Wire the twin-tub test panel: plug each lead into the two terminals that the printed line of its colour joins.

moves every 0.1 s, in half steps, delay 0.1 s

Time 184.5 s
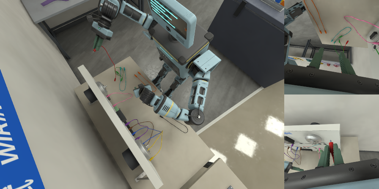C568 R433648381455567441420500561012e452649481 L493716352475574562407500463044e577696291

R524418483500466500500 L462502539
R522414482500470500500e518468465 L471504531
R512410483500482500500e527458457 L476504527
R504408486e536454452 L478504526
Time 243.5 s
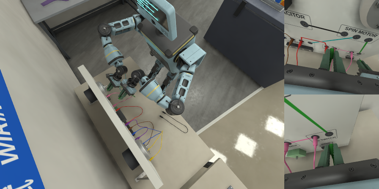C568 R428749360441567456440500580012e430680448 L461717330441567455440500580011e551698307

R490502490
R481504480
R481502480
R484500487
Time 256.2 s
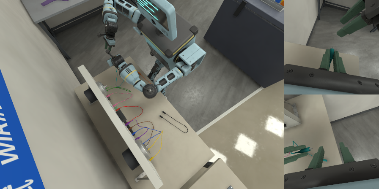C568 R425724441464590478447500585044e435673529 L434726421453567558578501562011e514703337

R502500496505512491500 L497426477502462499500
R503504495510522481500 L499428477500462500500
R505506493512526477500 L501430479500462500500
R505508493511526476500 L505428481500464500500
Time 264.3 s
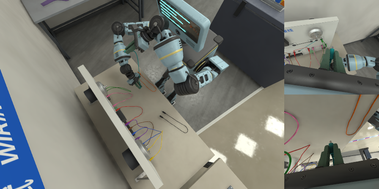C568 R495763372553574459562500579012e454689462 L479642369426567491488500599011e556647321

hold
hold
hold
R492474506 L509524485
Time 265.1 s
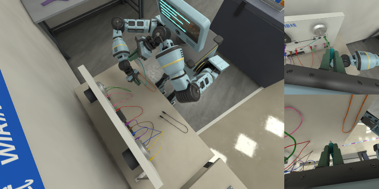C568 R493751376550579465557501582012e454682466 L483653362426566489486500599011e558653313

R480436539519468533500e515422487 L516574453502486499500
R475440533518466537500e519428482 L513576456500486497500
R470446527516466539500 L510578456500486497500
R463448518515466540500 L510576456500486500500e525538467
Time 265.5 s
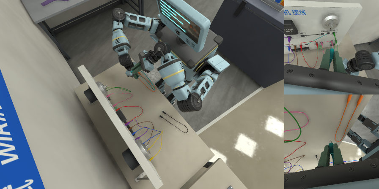C568 R489738384533594487535501594012e458665464 L486670352428567482476500597011e563663303

R458452509512466540500 L509578457500486500500
R458458499509466539500 L506582457500488500500
R455464493505466540500 L503586456500488500500
R452466482502466540500 L503586456500486500500
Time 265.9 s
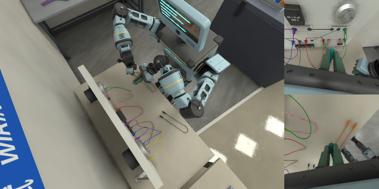C568 R480727385505600499509500600012e462653459 L488687342430567475466500594011e567673297

R450470474500466541500 L500586456500486500500
R451472465497466541500e522468474 L497590456500486500500e520548484
R453476456493468539500e521472475 L494590455500486500500e520546486
R454480447490468539500 L493590454500486500500e518548490
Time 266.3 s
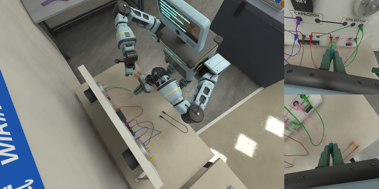C568 R469721379474597496483500599012e467646454 L488707332433567467456500590011e572684292

R455484441489466540500e502504477 L489594452500488500500e516552492
R457488432486466537500e492522478 L485594450500488500500e513550494
R460492426484468534500 L482594450500486500500e510548500
R461492421481470534500 L477586449500488500500e505544503
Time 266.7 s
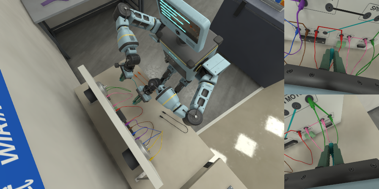C568 R459718365451584478459500591012e468646449 L485728322437567461447500585011e575696290

R461496418481470531500 L470586447500488500500e501542507
R458502421483476524500 L460578445500490500500e493536511
R452502428487484516500 L453560446500494500500e489526512
R455506449494492508500 L456538456e486516509
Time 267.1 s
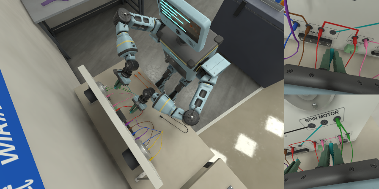C568 R450717348441569458442500581012e468649442 L478746310441567456440500580011e575704292

R463502468 L465516469e488504507
R480500485 L480500485
R495500497
hold
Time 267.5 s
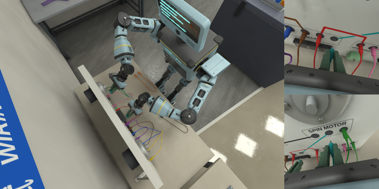C568 R443717342440567455440500580012e467653438 L472750304441567455440500580011e573706294

hold
hold
hold
hold
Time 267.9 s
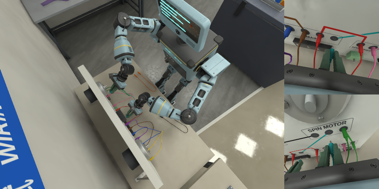C568 R443718342440567456440500580012e467653438 L472750304441567455440500580011e573706294

hold
hold
hold
hold
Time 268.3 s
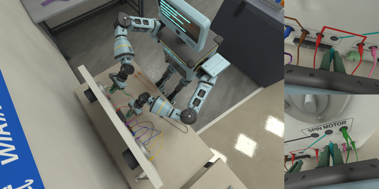C568 R443718342440567456440500580012e467653438 L472750304441567455440500580011e573706294

L484500490
L471502480
L472502482501500502500
L481500487
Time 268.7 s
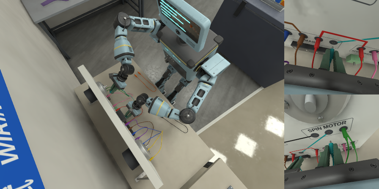C568 R443718342440567456440500580012e467653438 L468750301441567455440500580011e571706295

L485498489
L485498489
L481498487
L477498485498500501500
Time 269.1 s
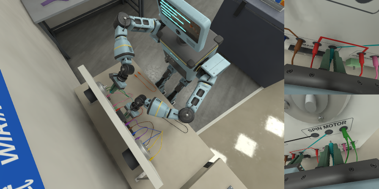C568 R444717342440567456440500580012e467653438 L465750299441568456440500580011e569706296

L480498485
hold
L487498490
hold
R496502498
L495498497
L501498502e506494495
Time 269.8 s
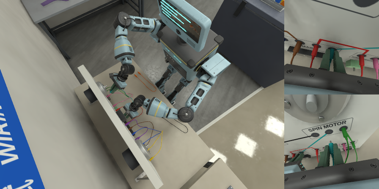C568 R444717342440567455440500580012e467653438 L464750298442568456440500580011e568706297

L503498503
hold
hold
L501498502
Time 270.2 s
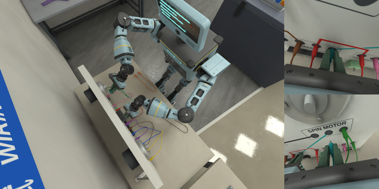C568 R443718342440567456440500580012e467653438 L464750298441567455440500580011e568706296

hold
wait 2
L501498502500500500519
hold
hold
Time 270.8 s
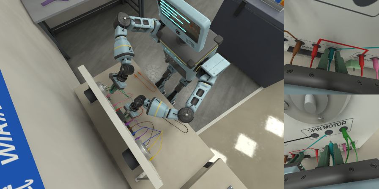C568 R443717342440567456440500580012e467653438 L464750299441567455440500580025e569706296

L502502499
L508496504
L525478515
L546460524
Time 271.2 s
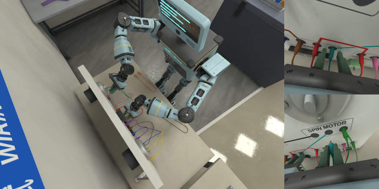C568 R443718342441567456440500580012e467653438 L466749299441567455440500580030e569706296

R503498500 L567452528503498497500
R503500500 L581452527505498493500e544470472
L590456522507498489500e553468470
R501500502 L595462515508498488500e555472473
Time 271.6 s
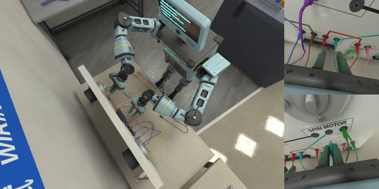C568 R444718342440567456440500580012e467653438 L481738305443570457439500579030e577701290

L597466511508496488500e557474474
L599470507508496488500e562476478
L602472502510496487500e569478480
L602476499511496485500e573478482
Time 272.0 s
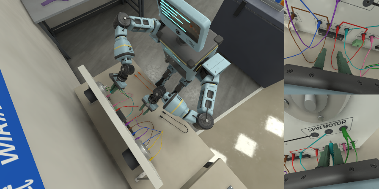C568 R444717342440567455440500580012e467653438 L502731307450577460438500578030e590696285

R503504500 L603482496511496485500
L603482493510496487500
R500498500 L603484490511496485500
L604486488514496486500
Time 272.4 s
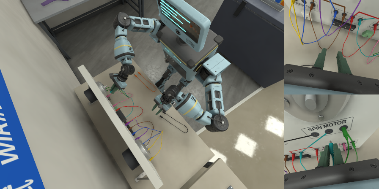C568 R444718342441567456440500580012e467653438 L525726306459584465435500576030e607692281

R499500498 L600488483513496487500
R497500497 L586490479511496488500
R497500497 L565494478
R496500498 L537498482502498496500
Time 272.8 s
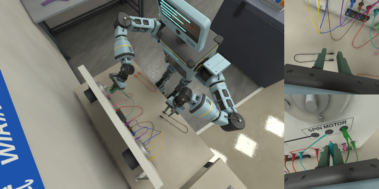C568 R444718342440567456440500580012e467653437 L545724302467590472433499575030e628689282

L515500490
hold
R500500500 L500500500
hold
R496500495
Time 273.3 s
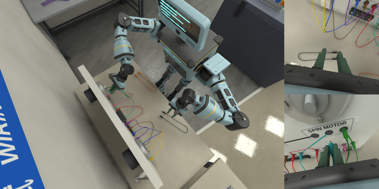C568 R443718341441567456440500580012e467653437 L549724300468591472433500574030e634689284

R483500486
R475500479
R478498482
R484498487
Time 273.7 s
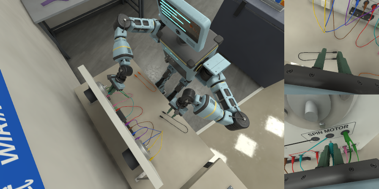C568 R440718339441567456440500580012e467655436 L549724301469591471433500574030e634689284

R487500490
R485500489
R482498484e505500491
R482498484
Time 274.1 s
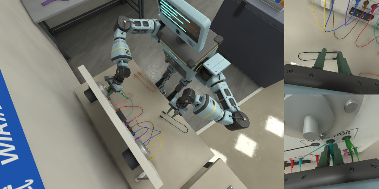C568 R437718337441567456441500580012e467657434 L549724301468590471433500574030e634689284

R484500487
hold
hold
R496500495
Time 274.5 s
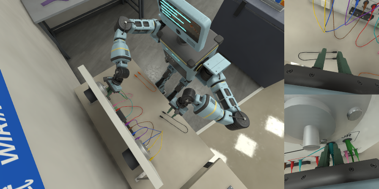C568 R435718336441568456440500580012e468657433 L549723301468590471433500574030e634689284

R503500500
hold
R504498499
hold
